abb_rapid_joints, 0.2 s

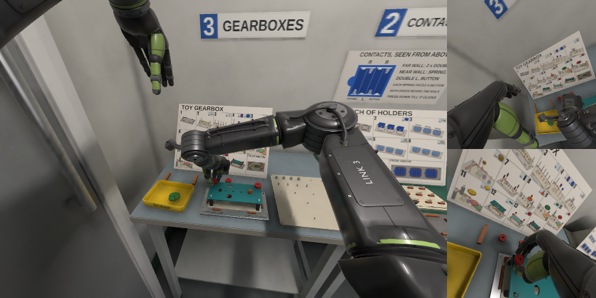R joints 114 31 -113 101 75 -94 117, 524 -197 60, -1 -2 -100, 63 -78 1, 17, tips 15 31 124, 24 63 124, 6 63 124, -10 42 56, -22 42 51. L joints 132 -10 -82 32 96 -92 27, 524 -82 390, -1 0 -100, -94 34 1, 96, tips 15 12 123, 21 -106 124, 4 -106 125, -13 -107 121, -28 -104 102. Torso joints 258. Base. Camera 105 -39 445, 79 -37 -50, -42 -91 0
T_ROB_R: MoveAbsJ [114.2,31.3,-113.3,100.8,75.3,-94.2,116.6], vmax, fine, tool0;
T_ROB_R: g_MoveTo 16.7;
T_ROB_R: Set_thumb [15.1,31.0,123.6];
T_ROB_R: Set_index [23.7,62.6,124.5];
T_ROB_R: Set_middle [5.9,63.0,124.4];
T_ROB_R: Set_ring [-10.5,42.4,56.0];
T_ROB_R: Set_little [-21.9,41.8,51.0];
T_ROB_L: MoveAbsJ [131.8,-9.7,-81.6,31.6,96.2,-91.6,26.8], vmax, fine, tool0;
T_ROB_L: g_MoveTo 96.0;
T_ROB_L: Set_thumb [14.7,12.2,123.0];
T_ROB_L: Set_index [21.4,-106.2,124.1];
T_ROB_L: Set_middle [4.1,-105.9,125.5];
T_ROB_L: Set_ring [-12.8,-107.3,121.4];
T_ROB_L: Set_little [-28.4,-104.2,102.4];
Set_torso [258.4];
Set_base [0.0,0.0,0.0];

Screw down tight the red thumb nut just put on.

T_ROB_R: MoveAbsJ [113.3,23.1,-115.4,88.4,86.0,-103.7,134.3], vmax, fine, tool0;
T_ROB_R: g_MoveTo 1.6;
T_ROB_R: Set_thumb [16.1,46.1,119.1];
T_ROB_R: Set_index [22.4,55.9,122.2];
T_ROB_R: Set_middle [5.4,55.4,121.3];
T_ROB_R: Set_ring [-10.7,42.6,55.6];
T_ROB_R: Set_little [-21.2,40.9,51.9];
T_ROB_L: MoveAbsJ [131.8,-9.7,-81.6,31.8,96.2,-91.6,26.9], vmax, fine, tool0;
T_ROB_L: Set_thumb [14.8,11.5,123.4];
T_ROB_L: Set_index [21.3,-105.9,124.2];
T_ROB_L: Set_middle [4.1,-106.1,125.5];
T_ROB_L: Set_ring [-12.7,-106.5,121.4];
T_ROB_L: Set_little [-27.9,-103.4,102.7];
